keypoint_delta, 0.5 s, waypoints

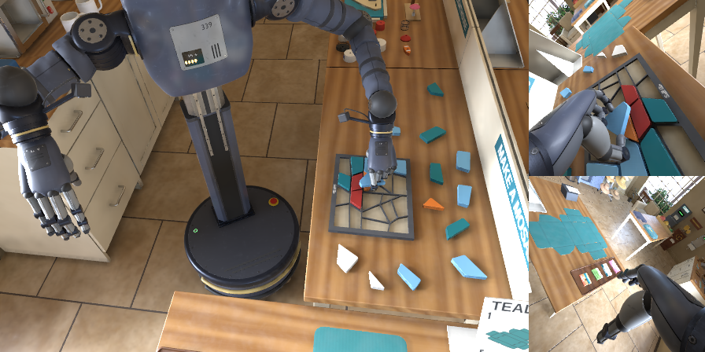R -394 573 439, 0 100 0, 36 0 -93, 96, tips 15 -12 123, 21 106 124, 4 106 125, -13 107 122, -28 104 102. L 224 945 755, -1 100 4, 6 -4 100, 29, tips 16 -17 107, 16 -77 108, 6 -45 62, -10 -43 56, -22 -42 51. Base. Camera 978, -7 76 64, 100 9 0

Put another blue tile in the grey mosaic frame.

R499500500500500501500500501 L503507402506501483483499519t501493498i501507499m500501501r500500500l500500500 B500500500
